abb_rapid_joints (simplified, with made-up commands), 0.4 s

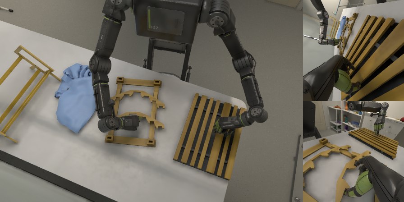R joints 45 14 -47 51 81 -96 -71, 425 -97 787, -41 -10 -91, -23 97 -1, 51, tips 14 2 125, 15 92 125, 6 44 63, -10 41 57, -22 41 51. L joints 4 36 12 84 79 -90 -118, 415 368 808, 42 -9 -90, 15 99 -3, 27, tips 15 -18 124, 16 -76 125, 6 -44 74, -10 -40 66, -22 -39 60. Torso joints 469. Base. Camera 889 120 2009, -43 -10 -90, -21 98 -1
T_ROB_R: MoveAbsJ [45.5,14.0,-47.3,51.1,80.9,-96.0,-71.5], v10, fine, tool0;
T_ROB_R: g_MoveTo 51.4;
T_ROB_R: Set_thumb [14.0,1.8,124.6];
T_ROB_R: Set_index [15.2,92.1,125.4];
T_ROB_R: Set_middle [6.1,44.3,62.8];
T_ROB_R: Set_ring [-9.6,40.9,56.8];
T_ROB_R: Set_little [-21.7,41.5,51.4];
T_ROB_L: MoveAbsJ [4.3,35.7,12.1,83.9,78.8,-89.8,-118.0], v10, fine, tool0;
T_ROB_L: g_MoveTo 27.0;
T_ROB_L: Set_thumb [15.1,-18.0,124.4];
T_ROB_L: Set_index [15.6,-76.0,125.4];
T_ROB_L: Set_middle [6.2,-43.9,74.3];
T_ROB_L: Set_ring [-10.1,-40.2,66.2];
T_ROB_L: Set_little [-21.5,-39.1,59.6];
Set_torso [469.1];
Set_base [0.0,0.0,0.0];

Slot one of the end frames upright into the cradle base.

T_ROB_R: MoveAbsJ [40.6,21.0,-44.5,70.4,77.4,-87.2,-69.0], v200, fine, tool0;
T_ROB_R: g_MoveTo 36.3;
T_ROB_R: Set_thumb [14.6,20.6,124.7];
T_ROB_R: Set_index [16.1,74.1,125.6];
T_ROB_R: Set_middle [6.1,45.0,62.1];
T_ROB_R: Set_ring [-10.1,43.3,55.3];
T_ROB_R: Set_little [-21.5,42.1,50.3];
T_ROB_L: MoveAbsJ [4.3,35.7,12.1,83.8,78.8,-89.8,-118.1], v10, fine, tool0;
T_ROB_L: g_MoveTo 26.9;
T_ROB_L: Set_thumb [15.2,-18.5,124.5];
T_ROB_L: Set_index [15.6,-76.1,125.4];
T_ROB_L: Set_middle [6.2,-43.9,73.7];
T_ROB_L: Set_ring [-10.1,-40.2,66.5];
T_ROB_L: Set_little [-21.2,-39.1,59.7];
Set_base [0.1,0.0,0.0];
